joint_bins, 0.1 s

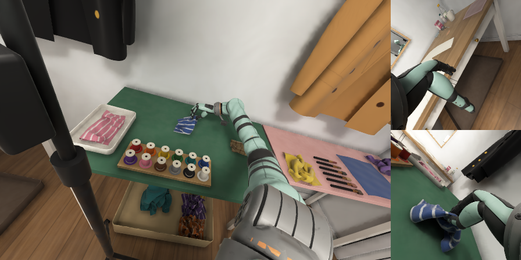R joints 13 64 34 59 137 -83 -47, 495 -630 64, 42 21 -89, 80 37 46, 0, tips 12 28 104, 17 38 104, 4 37 103. L joints 90 63 -55 95 88 -97 90, 666 220 168, 0 0 -100, -99 -16 0, 81, tips 13 10 103, 18 -89 104, 3 -89 105. Torso joints 111. Base. Head -55 30. Camera 212 -76 498, 31 -71 -63, -78 -57 26

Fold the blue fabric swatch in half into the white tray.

136 130 125 116 130 122 123 1 128 128 128 128 128 128 128 128 128 128 128 128 128 128 128 128 255 128 128 128 128 128 128 128 128 128 128 128 128 128 128 128
